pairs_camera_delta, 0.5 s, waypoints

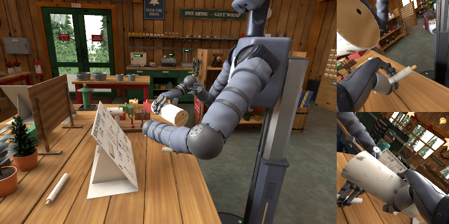R -21 7 977, -36 93 10, -73 -21 -65, 71, tips 14 1 125, 21 90 127, 4 83 126, -13 85 122, -28 93 108. L 46 177 939, 32 85 42, -37 52 -77, 18, tips 15 -30 124, 23 -62 126, 7 -63 125, -10 -42 56, -22 -42 51. Base. Camera 562, 2 -94 -33

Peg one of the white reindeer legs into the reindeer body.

R: position x=+1 y=-1 z=-1 rotation rx=-0.2 ry=+0.1 rz=-0.2 grip=-15 thumb thumb_x=-4 thumb_y=+38 thumb_z=-2 index index_x=+0 index_y=-14 index_z=+1 middle middle_x=+1 middle_y=-16 middle_z=-4 ring ring_x=+1 ring_y=-3 ring_z=+0 little little_x=+2 little_y=-13 little_z=+3 | L: position x=-39 y=-23 z=+49 rotation rx=+7.8 ry=-16.2 rz=-29.4 grip=-15 thumb thumb_x=+1 thumb_y=-9 thumb_z=-2 index index_x=-1 index_y=+5 index_z=-1 middle middle_x=+0 middle_y=+4 middle_z=-1 ring ring_x=+0 ring_y=+0 ring_z=+0 little little_x=+1 little_y=+1 little_z=+1 | base forward=+0 left=+0 turn_left=+0.0
